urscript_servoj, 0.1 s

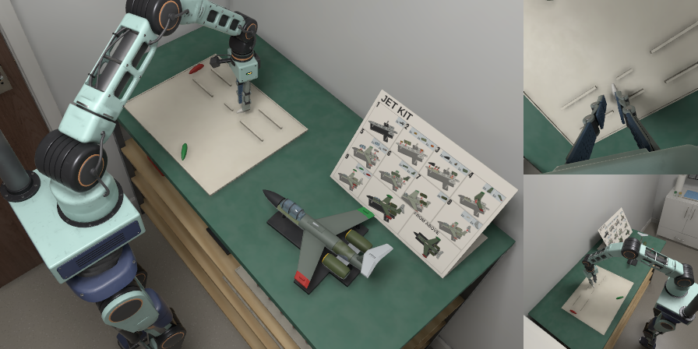R joints -22 57 -7 75 8 49 28, 605 178 61, -1 0 -100, 26 96 -1, 23. Torso joints 456. Base. Camera -74 -754 1203, 38 47 -80, 78 -62 0
servoj([-0.3763, 0.9940, -0.1254, 1.3117, 0.1367, 0.8506, 0.4824])
rq_move(213)
set_torso([0.456])
set_base([0.000, 0.000, 0.0000])

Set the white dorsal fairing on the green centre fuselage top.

servoj([-0.3857, 1.0036, -0.1204, 1.2973, 0.1389, 0.8478, 0.4870])
